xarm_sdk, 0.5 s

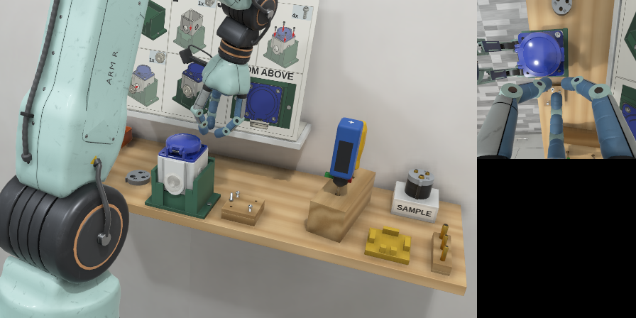R 409 -22 171, -1 24 -97, 84 -53 -14, 16, tips 0 -16 147, 14 8 147, -14 8 147. Base. Camera -482 -350 591, 85 26 -46, 32 -95 6
arm.set_servo_cartesian([408.7, -22.1, 170.9, -171.9, -11.3, 55.9])
arm.set_gripper_position(98)
arm.move_thumb(0.0, -16.0, 146.7)
arm.move_index(14.0, 8.2, 146.6)
arm.move_middle(-14.1, 8.2, 146.6)
base.move(0.0, 0.0, 0.0)

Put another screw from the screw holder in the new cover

arm.set_servo_cartesian([399.3, -49.6, 154.7, -172.6, -10.6, 11.9])
arm.move_index(14.2, 8.0, 146.8)
arm.move_middle(-13.8, 7.9, 146.7)
base.move(-0.1, 0.1, 0.0)
